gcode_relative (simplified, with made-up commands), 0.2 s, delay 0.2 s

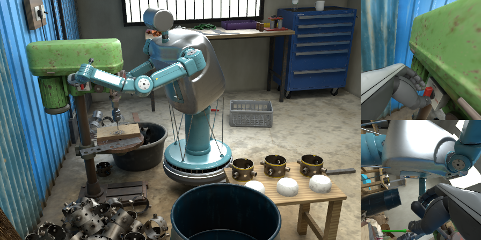R 293 -282 227, 47 73 -50, -30 66 69, 50, tips 15 14 124, 21 80 125, 4 80 126. L 673 -110 392, -50 -64 -58, -79 61 1, 26, tips 15 -26 125, 21 -67 125, 4 -67 125. Base. Camera 1139 1700 897, -47 -79 -38, -85 52 -4

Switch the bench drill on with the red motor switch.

T1 G91 G1 X4.9 Y7.4 Z-5.8 A0.0 B0.0 C0.0 S50.3
T2 G91 G1 X-3.5 Y-4.3 Z-4.1 A0.0 B0.0 C0.0 S16.3
T2 M100 (thumb) -0.1 -6.9 -1.0
T2 M100 (index) 0.0 3.6 -0.1
T2 M100 (middle) 0.0 4.7 -0.3
